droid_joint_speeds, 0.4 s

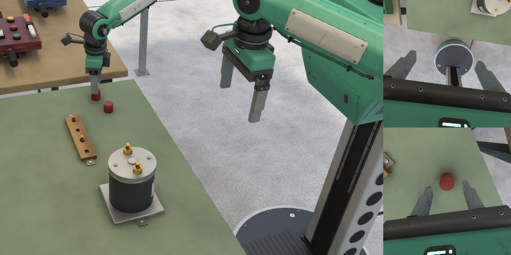R joints 91 50 -109 73 -84 72 -137, 682 -438 54, 0 -1 -100, -38 -93 1, 55. L joints 125 40 -103 97 -63 97 -125, 560 203 400, 0 0 -100, 0 -100 0, 110. Torso joints 665. Camera 1003 870 914, -37 -71 -60, -91 39 10

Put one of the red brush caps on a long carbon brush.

[-0.08, -0.04, -0.05, -0.06, 0.01, -0.12, -0.02, 0.50, 0.00, 0.00, 0.00, 0.00, 0.00, 0.00, 0.00, 0.00, 0.000]
